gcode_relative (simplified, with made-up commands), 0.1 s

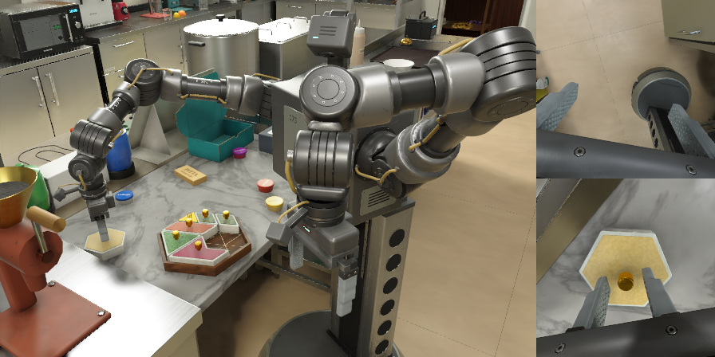R 621 -270 55, 0 0 -100, -10 -99 0, 40. L 420 440 313, 0 0 -100, 0 -100 0, 110. Base. Camera 752 869 789, -44 -76 -48, -86 51 -2

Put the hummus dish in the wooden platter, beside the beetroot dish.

T1 G91 G1 X0.1 Y0.1 Z-1.3
